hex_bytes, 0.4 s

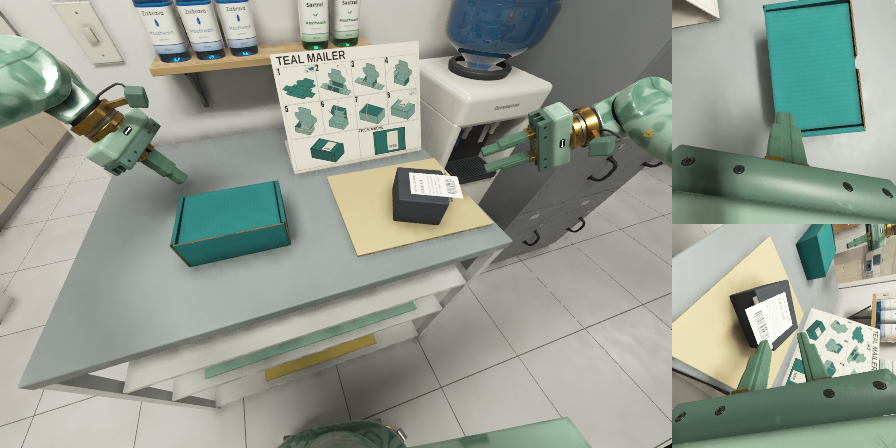R 317 293 421, -84 53 10, -53 -85 8, 33. L -319 310 386, 43 90 11, -4 14 -99, 0. Base. Head -8 50. Camera 454, 0 77 64, 100 0 0

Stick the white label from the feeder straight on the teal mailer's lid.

7F361F94947D8117F9B2B800800800800800800FFF800800800800800
